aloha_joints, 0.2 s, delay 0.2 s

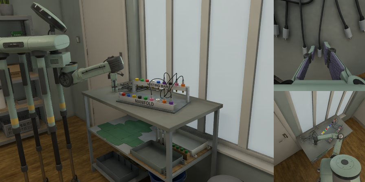R joints 23 105 -86 125 -75 84 98, 516 255 818, 0 0 -100, 7 -100 0, 24. Torso joints 573. Base. Camera 644 -1546 1313, 3 96 -27, 100 -4 -4
[0.402, 1.841, -1.497, 2.190, -1.311, 1.474, 1.717, 0.20, 0.573, 0.000, 0.000, 0.000]

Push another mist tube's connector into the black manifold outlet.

[0.402, 1.841, -1.498, 2.191, -1.313, 1.473, 1.718, 0.00, 0.572, 0.000, 0.000, 0.000]
